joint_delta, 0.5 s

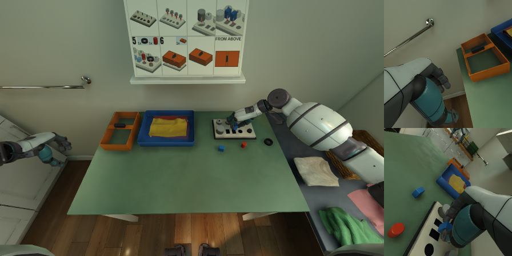R joints 53 53 -42 97 94 -64 -72, 664 -251 84, 20 9 -98, -1 100 9, 16, tips 21 38 153, 30 74 154, 6 75 154. L joints 38 111 -58 130 30 -32 85, 440 548 161, -1 -1 -100, -97 -26 1, 56, tips 22 -19 154, 30 -96 155, 6 -96 155. Torso joints 509. Base. Head 0 52. Camera 170 0 693, 61 0 -79, 0 -100 0

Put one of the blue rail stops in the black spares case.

R487494496486492509483485t501508498i500495498m500499500 L500500500500500500500500t500500500i500500500m500501500
